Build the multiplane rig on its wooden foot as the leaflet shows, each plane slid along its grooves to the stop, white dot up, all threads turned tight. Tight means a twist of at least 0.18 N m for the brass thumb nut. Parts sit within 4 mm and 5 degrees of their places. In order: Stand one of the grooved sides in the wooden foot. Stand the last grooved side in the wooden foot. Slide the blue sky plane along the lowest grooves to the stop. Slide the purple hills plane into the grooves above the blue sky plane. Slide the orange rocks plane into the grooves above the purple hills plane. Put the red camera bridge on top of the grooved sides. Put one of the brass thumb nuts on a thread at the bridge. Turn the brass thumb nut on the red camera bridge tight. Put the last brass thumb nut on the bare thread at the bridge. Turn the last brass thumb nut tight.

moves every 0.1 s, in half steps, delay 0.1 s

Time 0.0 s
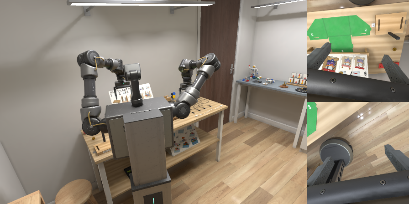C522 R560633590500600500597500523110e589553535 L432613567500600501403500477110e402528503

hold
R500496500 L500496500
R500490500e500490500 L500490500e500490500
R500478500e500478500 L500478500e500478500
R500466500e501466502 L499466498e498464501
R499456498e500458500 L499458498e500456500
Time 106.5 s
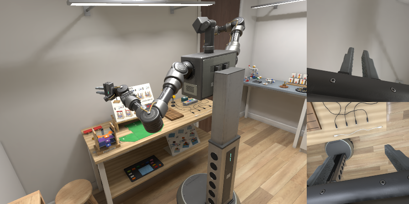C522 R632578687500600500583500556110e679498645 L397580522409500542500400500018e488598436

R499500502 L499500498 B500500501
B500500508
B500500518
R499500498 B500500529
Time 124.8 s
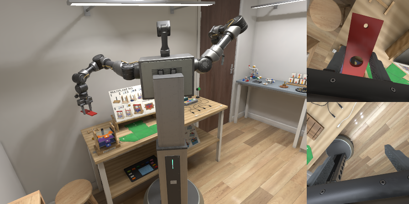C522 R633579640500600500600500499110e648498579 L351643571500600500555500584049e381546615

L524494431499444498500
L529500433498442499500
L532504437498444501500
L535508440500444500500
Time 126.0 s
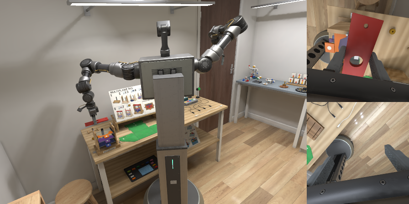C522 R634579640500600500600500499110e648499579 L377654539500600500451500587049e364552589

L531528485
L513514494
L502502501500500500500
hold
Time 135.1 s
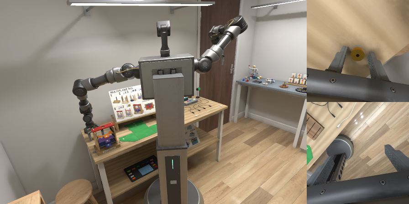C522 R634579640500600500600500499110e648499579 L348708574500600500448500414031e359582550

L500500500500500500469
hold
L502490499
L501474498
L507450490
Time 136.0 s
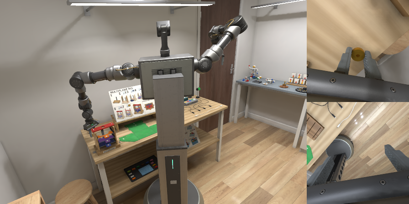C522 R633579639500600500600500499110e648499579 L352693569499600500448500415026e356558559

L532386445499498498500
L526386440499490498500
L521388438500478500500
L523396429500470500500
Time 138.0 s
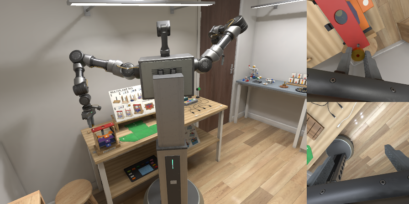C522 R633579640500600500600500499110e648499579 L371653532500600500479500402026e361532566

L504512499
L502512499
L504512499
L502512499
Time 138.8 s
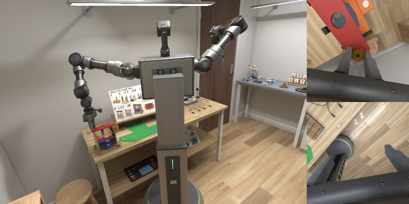C522 R634579640500600500600500499110e648499579 L372658531500600500479500402026e359536564

L500508500
L500500500
hold
hold
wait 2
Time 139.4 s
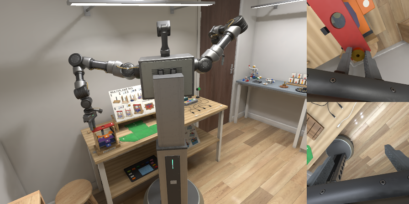C522 R634579639500600500600500499110e648499579 L372659531500600500479500402026e359537563

hold
L500500500500508500500
L500500500501548502500
L500500500502594501500
L500502500502620499500
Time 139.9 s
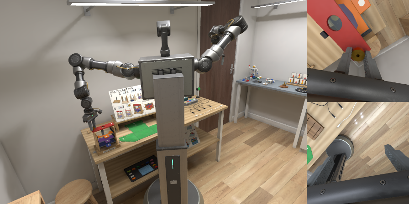C522 R634579640500600500600500499110e648499579 L372659531500600500461500408026e359537564

L500502500500626500500
L502502499500628500500
L502502499500628500500
L500502500502630499500
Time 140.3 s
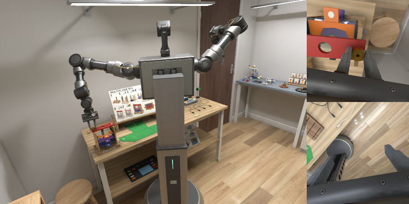C522 R634579640500600500600500499110e648499579 L372659532500600500402500479026e359538565

L500502500502628499500
L500502500502628499500
L500502500500628500500e500498500
L500502500500628500500
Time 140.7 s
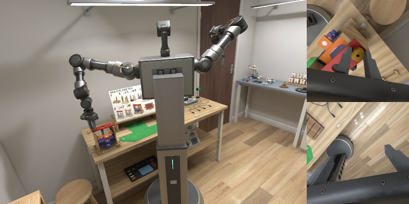C522 R634579639500600500600500499110e648499579 L372659531500600500420500560026e359539565

L500502500500628500500
L500502500500628500500
L500502500500628500500
L500502500502628499500
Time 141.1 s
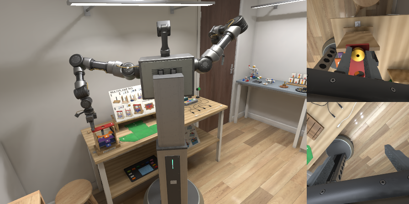C522 R634579639500600500600500499110e648499579 L372659531500600500494500600026e359539566

L500502500502628499500
L500502500500626500500
L500502500500628500500e500500500
L500502500502628499500
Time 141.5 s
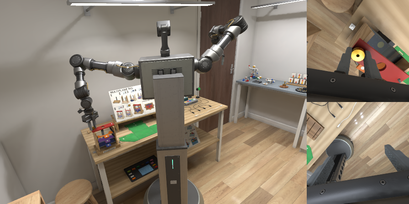C522 R634579640500600500600500499110e648499579 L372659531500600499572501569026e359539567

L500502500502628499500
L500502500502628499500
L500502500500628500500
L500502500500626500500
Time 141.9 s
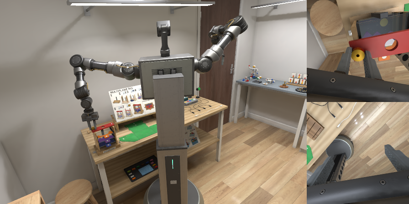C522 R634579640500600500600500499110e648499579 L372659531500600499600500490026e359540567

L500502500500626500500
L500502500500628500500
L500502500500620500500e499502498
L500502500500580500500
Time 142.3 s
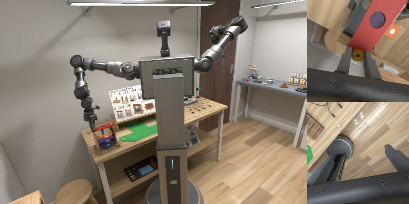C522 R634579640500600500600500499110e648499579 L372659531499600500559500420026e359540568

L500502500500536500500
hold
hold
hold
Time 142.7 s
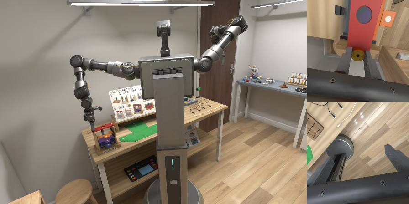C522 R634579640500600500600500499110e648499579 L372659531499600500546500411026e359540567

L500502500499450498510
L500502500499400498509
L500502500500368500500
L500500500500364500500
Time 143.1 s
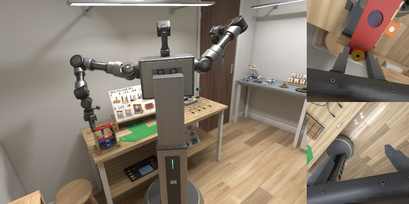C522 R634579640500600500600500499110e648499579 L372659531500600499584500446035e359540567

L500500500500366500500
L500500500500366500500e500494492
L500500500500366500500
L500500500500366500500
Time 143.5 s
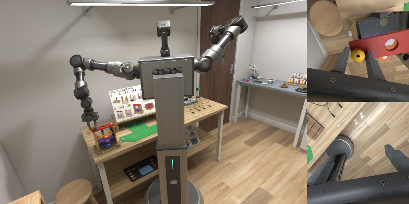C522 R634579640500600500600500499110e648499579 L372659532500600500595500532035e359540566

L499500498498366501500
L499500498498368501500
L500500500500368500500
L500500500500368500500
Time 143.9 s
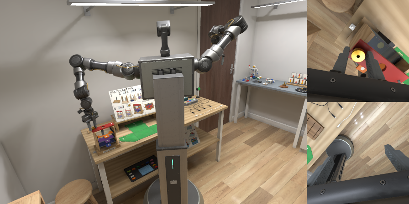C522 R634579640500600500600500499110e648499579 L372659531500600500534500594035e359539566

L500500500500368500500
L500498500500366500500
L500500500500366500500
L500500500499366498500e500496494
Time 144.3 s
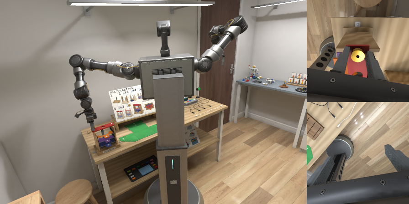C522 R634579639500600500600500499110e648499579 L372659531500600500448500585035e359539565

L500500500499366498500
L500498500500366500500
L500500500500368500500
L500500500500366500500
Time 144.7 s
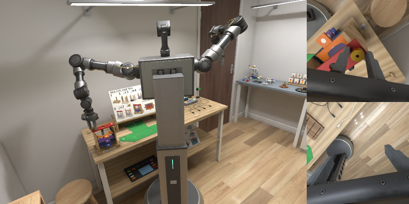C522 R634579639500600500600500499110e648499579 L372659531500600501401500512035e359539564

L500500500499368498500
L500500500499368498500e500494494
L499500498499368498500
L500500500500382500487
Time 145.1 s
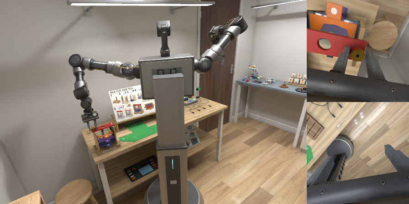C522 R634579640500600500600500499110e648499579 L372659531500600501428500430035e359538563

L500500500500466500500
L500500500500558500500
L500500500500618500500
L500500500500632500500
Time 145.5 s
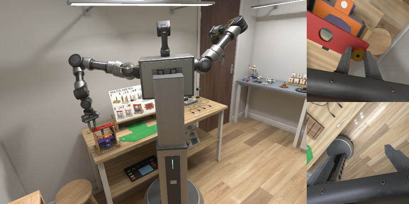C522 R634579640500600500600500499110e648499579 L372659531500600501419500441027e359538564

L500500500501634502500
L500500500501634502493
L500500500501634502504e500500500
L500500500500634500500
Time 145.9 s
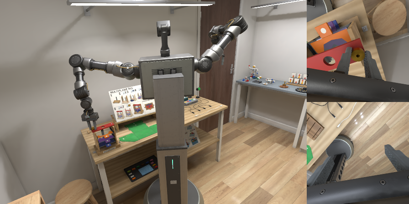C522 R634579640500600500600500499110e648499579 L372659531500600500404500527027e359539565

L500500500500634500500
L499500498501634502500
L500500500501632502500
L500500500500634500500
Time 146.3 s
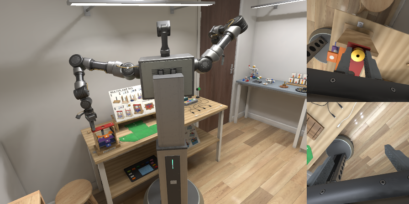C522 R634579639500600500600500499110e648499579 L372659531500600500451500587027e359539565

L500500500500634500500
L500500500502636499500e499500498
L500500500500634500500
L500500500500634500500
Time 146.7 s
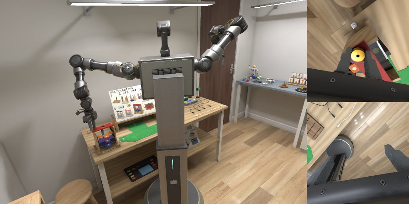C522 R634579640500600500600500499110e649498579 L372659531500600500548500588027e359539566

L500500500500634500500
L498500501502634499500
L498500501502634499500
L500500500500634500500
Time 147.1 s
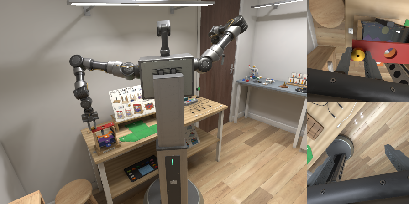C522 R634579640500600500600500499110e649498579 L372659531500600500599500517027e359540567

L500500500501634502500
L500500500500634500500
L500500500500634500500e500500494
L500500500500626500500
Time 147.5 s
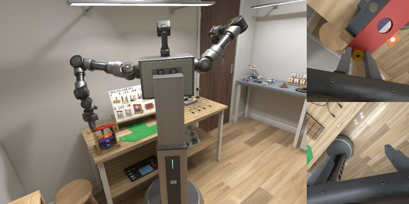C522 R634579639500600500600500499110e649498579 L372659531500600499574500433027e359541567

L500500500500582500500
L500500500500536500500
hold
hold
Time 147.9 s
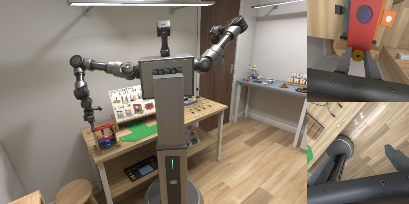C522 R634579640500600500600500499110e649499579 L372659531499600500546500411027e359540567

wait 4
L501500502
hold
hold
hold
L498500501500450500510
L498500501500400500508
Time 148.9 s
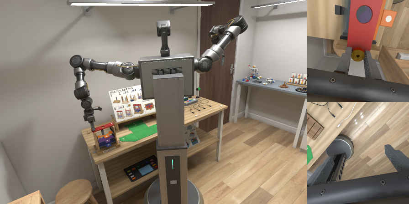C522 R634579639500600500600500499110e649499579 L372659531499600500547500412027e359540567

L500500500500370500500
L500500500500368500500
L500500500500368500500
L500500500500368500500
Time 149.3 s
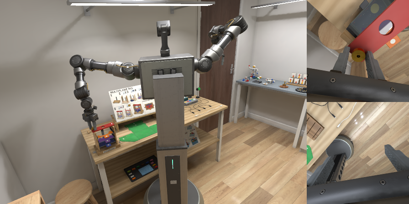C522 R634579640500600500600500499110e649499579 L372659532500600499597500477035e359540567

L501500498500366500500
L501498498500366500500
L500498500500368500500
L500500500500368500500e500494492
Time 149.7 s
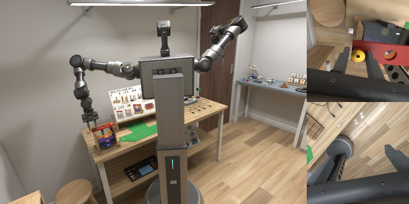C522 R634579639500600500600500499110e649499579 L372659531500600500579500561035e359540567

L500500500500366500500
L500500500500366500500
L500500500499368498500
L500500500499368498500
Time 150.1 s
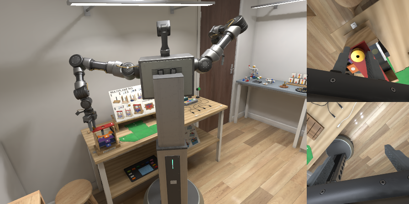C522 R634579639500600500600500499110e649498579 L372659532500600500501500600035e359539565

L500500500500368500500
L500500500500366500500
L500498500500366500500
L500498500499368498500
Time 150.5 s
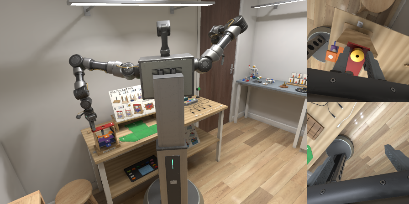C522 R634579640500600500600500499110e649498579 L372659532500600501423500563035e359539565

L500500500499366498500
L500500500498368499500e502494491
L500500500498366501500
L500498500500368500500
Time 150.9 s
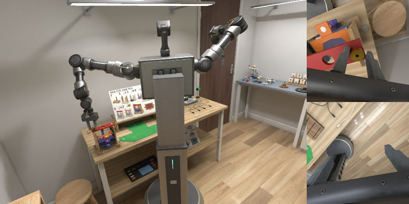C522 R634579640500600500600500499110e648499579 L372659532500600500402500479035e359538564

L500500500500366500500
L500500500500382500487
L500500500500466500500
L500500500500560500500
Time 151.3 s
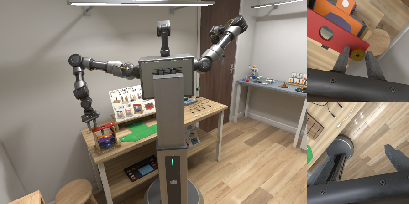C522 R634579639500600500600500499110e648499579 L372659531499600500448500415035e359538564

L500500500500618500500
L500500500500632500500
L500500500500634500500
L500500500500634500493
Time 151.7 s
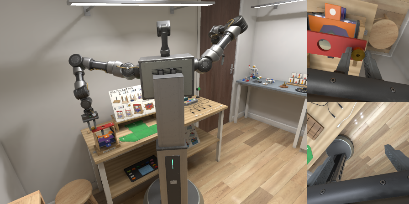C522 R634579640500600500600500499110e648499579 L372659532500600500404500472027e359538565

L500500500500634500504e501500496
L500500500500634500500
L500500500501632502500
L500500500502634501500
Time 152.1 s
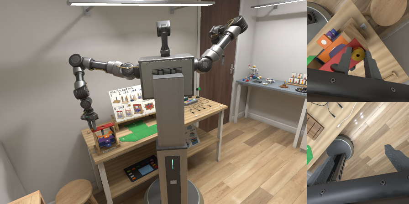C522 R634579639500600500600500499110e648499579 L372659532500600500418500558027e359538565

L500500500502632499500
L498500501500634500500
L500500500501634502500
L500502500501634502500
